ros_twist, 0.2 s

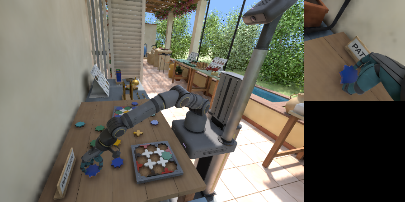R 662 218 42, 0 0 -100, 100 6 0, 28, tips 13 11 104, 13 67 105, 5 37 57. Base. Camera 555 651 561, -25 -87 -43, -97 25 7

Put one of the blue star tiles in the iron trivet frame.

twist: {linear: {x: -0.180, y: 0.031, z: 0.026}, angular: {x: 0.00, y: -0.01, z: 0.27}}
gripper: {position: 0.013}
thumb: {thumb_x: 0.000, thumb_y: 0.000, thumb_z: 0.000}
index: {index_x: 0.000, index_y: 0.000, index_z: 0.000}
middle: {middle_x: 0.000, middle_y: 0.000, middle_z: 0.000}
cmd_vel: {linear: {x: 0.000, y: 0.000}, angular: {z: 0.00}}
